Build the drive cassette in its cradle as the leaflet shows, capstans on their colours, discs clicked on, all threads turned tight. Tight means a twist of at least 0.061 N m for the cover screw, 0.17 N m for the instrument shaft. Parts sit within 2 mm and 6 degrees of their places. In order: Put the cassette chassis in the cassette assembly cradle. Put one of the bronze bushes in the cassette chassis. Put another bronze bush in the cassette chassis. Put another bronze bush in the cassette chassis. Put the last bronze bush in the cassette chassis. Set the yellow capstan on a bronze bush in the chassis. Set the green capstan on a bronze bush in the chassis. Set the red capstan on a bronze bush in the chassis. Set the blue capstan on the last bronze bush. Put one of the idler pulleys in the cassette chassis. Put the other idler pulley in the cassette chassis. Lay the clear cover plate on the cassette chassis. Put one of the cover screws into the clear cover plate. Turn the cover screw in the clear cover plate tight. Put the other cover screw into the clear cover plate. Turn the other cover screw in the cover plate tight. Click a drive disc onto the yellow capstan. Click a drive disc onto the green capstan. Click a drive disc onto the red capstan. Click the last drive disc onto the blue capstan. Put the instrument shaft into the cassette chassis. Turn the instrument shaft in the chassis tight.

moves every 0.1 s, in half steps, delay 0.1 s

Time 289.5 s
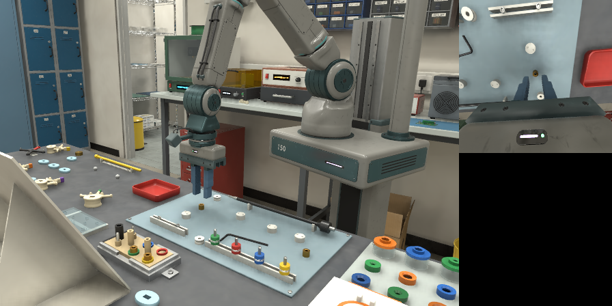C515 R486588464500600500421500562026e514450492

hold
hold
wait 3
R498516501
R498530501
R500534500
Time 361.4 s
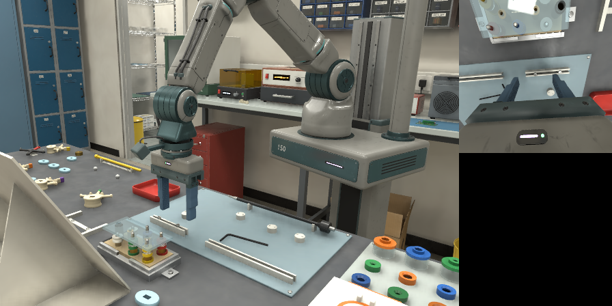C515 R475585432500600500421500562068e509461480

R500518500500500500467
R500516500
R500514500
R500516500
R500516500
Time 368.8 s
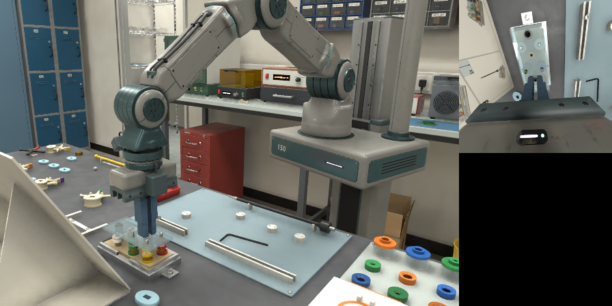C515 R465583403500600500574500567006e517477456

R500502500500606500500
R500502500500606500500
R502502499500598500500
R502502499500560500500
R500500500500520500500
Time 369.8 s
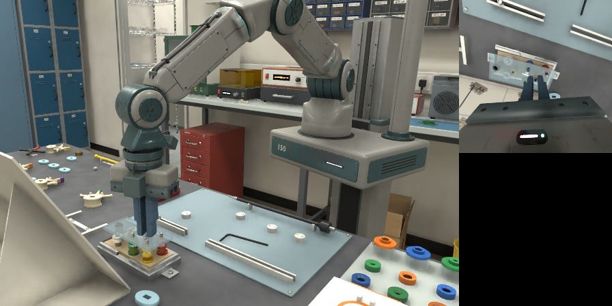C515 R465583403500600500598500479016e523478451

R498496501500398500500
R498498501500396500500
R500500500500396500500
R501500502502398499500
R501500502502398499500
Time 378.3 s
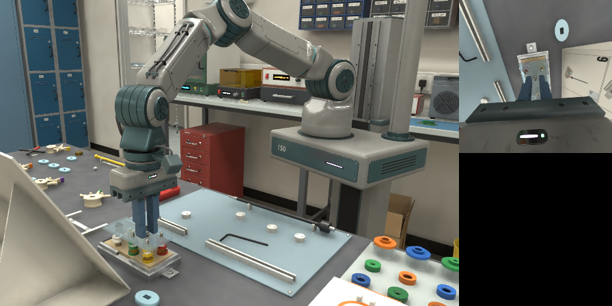C515 R465582403500600500441500419015e498484474

R500502500502404499500
R498502501500442500500
R500500500498480501500
hold
hold
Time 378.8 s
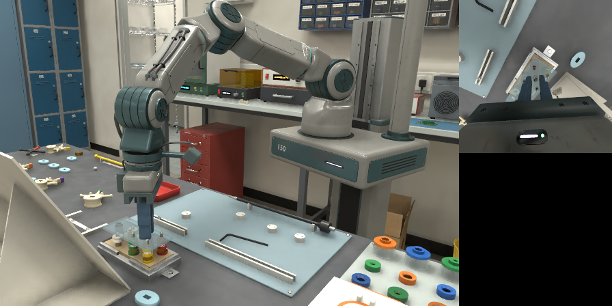C515 R465583403500600500503500400015e494487477

R501500502500544500485
R501500502500588500500
R500500500500602500500
R500500500500602500500
R500500500500602500500
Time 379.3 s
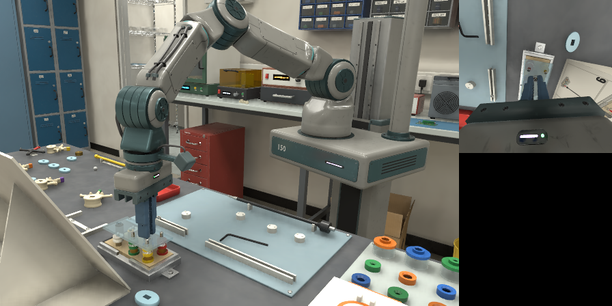C515 R465583403500600500453500412007e497484475

R500500500500602500500e513490486
R500500500500602500500
R499500498500604500500
R499500498500604500500
R500500500498602501500
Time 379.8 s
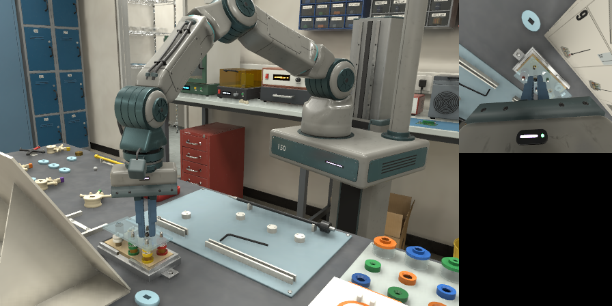C515 R465583403500600500401500490007e501481470

R500500500498602501500
R500500500500602500500
R500500500500602500500
R500500500500602500500
R498500501500602500500
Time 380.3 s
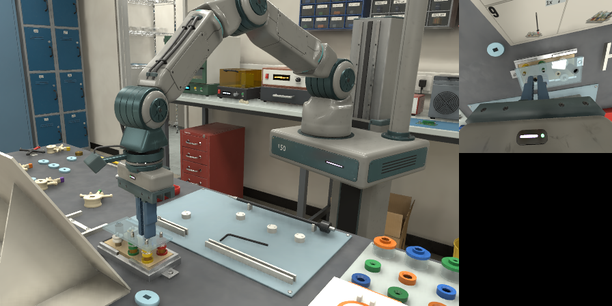C515 R465583403500600500436500577007e507478465

R498500501500602500500
R498500501500602500500
R498500501500602500500e519498485
R498500501500602500500
R498500501500602500500
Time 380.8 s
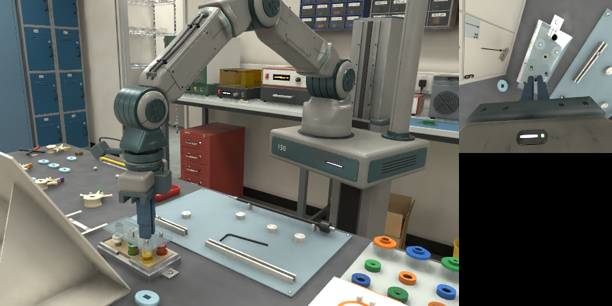C515 R465583403501600500527500596007e513477460

R498500501501602502500
R498500501501602502500
R498500501500602500500
R501500502500604500500
R501500502501604502500
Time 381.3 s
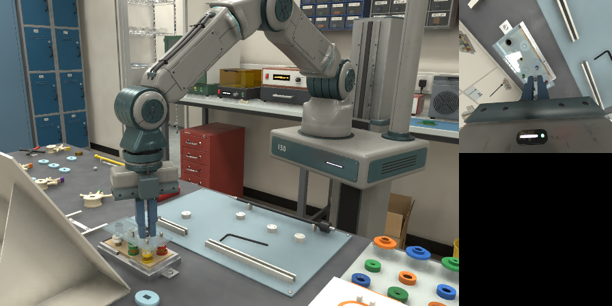C515 R465583403501600500595499531007e519477454

R501500502501594502500
R498500501500558500500
R500500500500520500500
hold
hold
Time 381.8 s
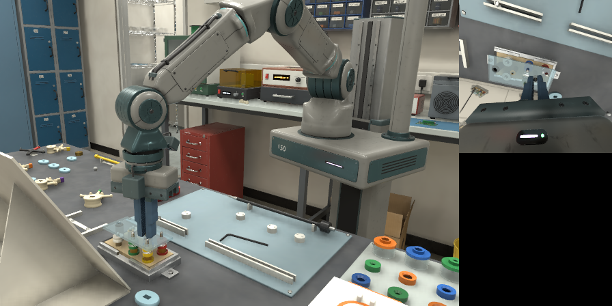C515 R465583403500600500594500466007e523478450

R500498500500456500510
R500496500500414500508e478490522
R498496501500400500500
R498498501500398500500
R500500500500398500500
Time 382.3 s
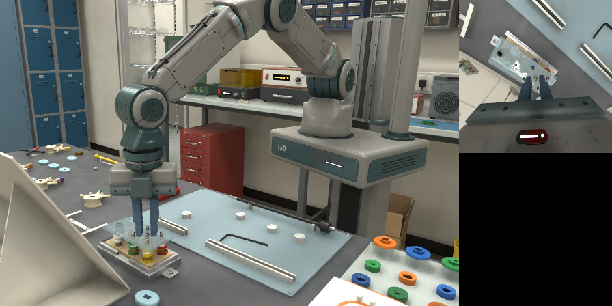C515 R465583403500600500599500517015e520477453

R500500500500400500500
R501500502500400500500
R500500500500398500500
R500498500500398500500
R500500500500398500500
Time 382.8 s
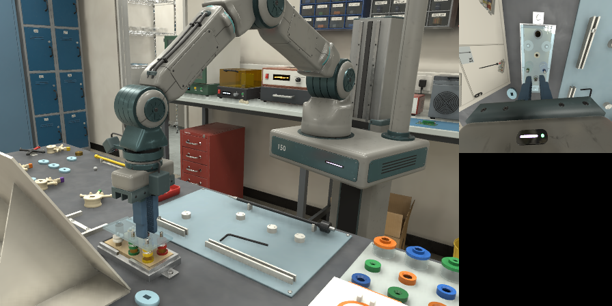C515 R465583403500600500542500591015e514476459

R501500502501398502500
R501500502501400502500e474506524
R500500500502400499500
R498500501502398499500
R500500500500398500500
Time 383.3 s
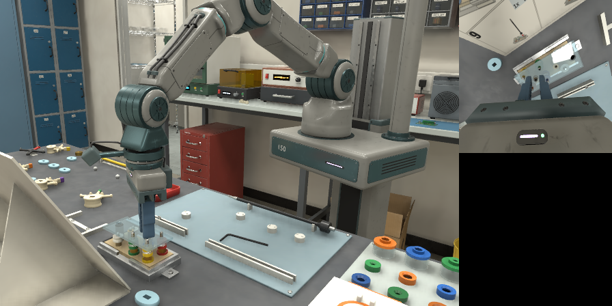C515 R465583403500600500449500586015e508478465

R500500500500400500500
R500500500500400500500
R500500500500398500500
R501500502500398500500
R500502500500400500500
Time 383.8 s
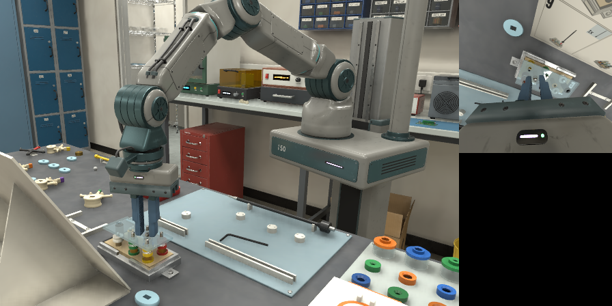C515 R465582403500600500400500507015e503480470

R500502500502400499500
R500500500503398501500
R498500501500398500500
R500500500500398500500e478518522
R500502500500398500500
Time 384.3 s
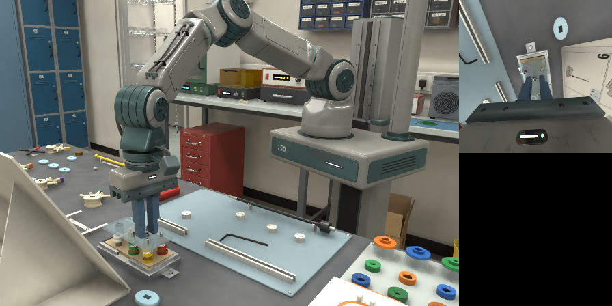C515 R465583403500600500438500422015e498484474

R500502500500406500500
R500500500500442500500
R500500500500480500500
R500500500
hold
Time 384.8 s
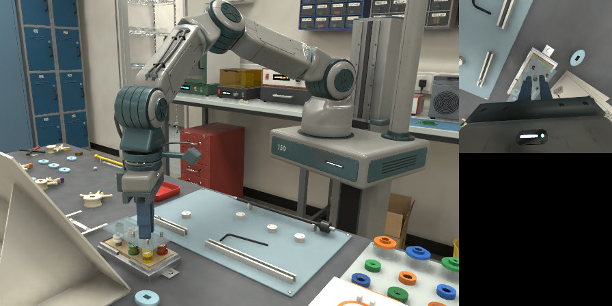C515 R465583403500600500498500400015e495487477

R500500500500508500485
R500500500500544500500
R500498500500582500500
R500498500500598500500
R500498500498602501500
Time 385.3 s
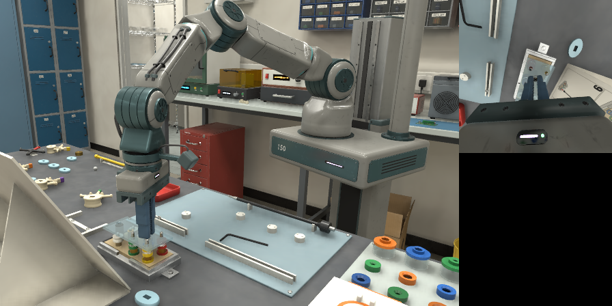C515 R465583403500600500466500406007e496486476

R500498500498602501500
R500498500500602500500
R500498500500600500500
R500500500500600500500e515490487
R500500500500602500500
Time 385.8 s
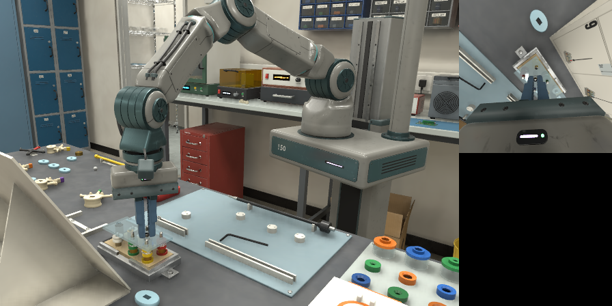C515 R465583403500600500403500474007e501481471

R500500500500602500500
R500500500500602500500
R500498500500602500500
R500500500500600500500
R500500500498600501500
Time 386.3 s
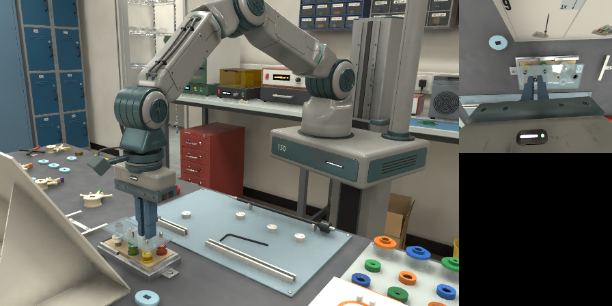C515 R465583403500600500424500565007e506479466

R498500501498602501500
R498500501500602500500
R498500501500602500500
R498500501500602500500e518498483
R498500501500600500500
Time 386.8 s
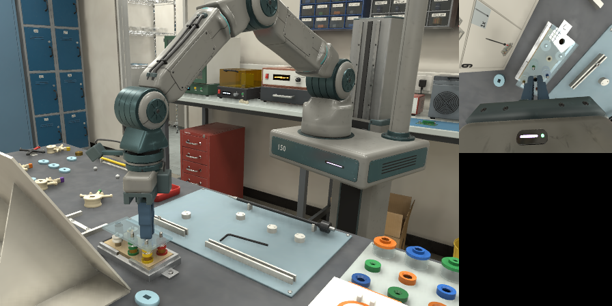C515 R465583403500600500511500599007e512477460

R498500501500600500500
R499500503500602500500
R499500503500602500500
R499500503500600500500
R499500503503600501500
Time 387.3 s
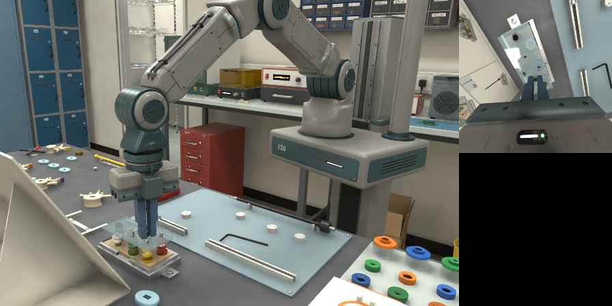C515 R465583403500600499588500548007e518477455

R499500503502602499500
R499500503500594500500
R501500502501558502500
R501500502501520502500
hold
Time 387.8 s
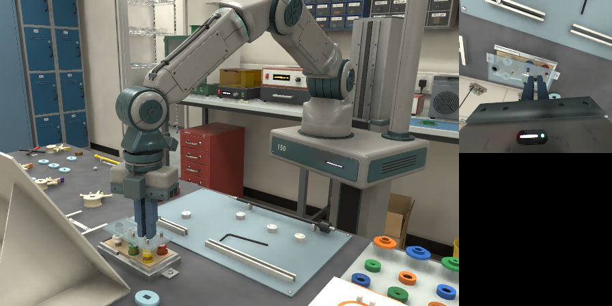C515 R465583403500600500595500468007e523478450

hold
R501498502502454499510
R501496502502408499508e474494524
R498496501500392500500
R498496501500392500500
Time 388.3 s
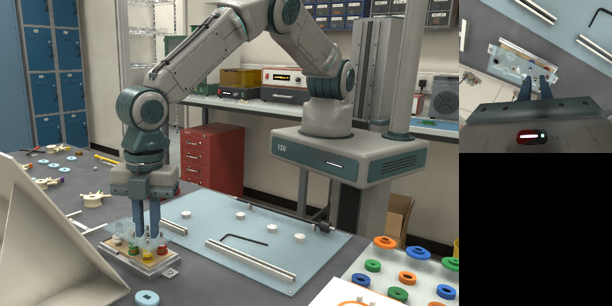C515 R465583403500600500600500500015e521477452

R502500499500392500500
R502500499500392500500
R498500501500392500500
R498500501500392500500
R500500500500392500500
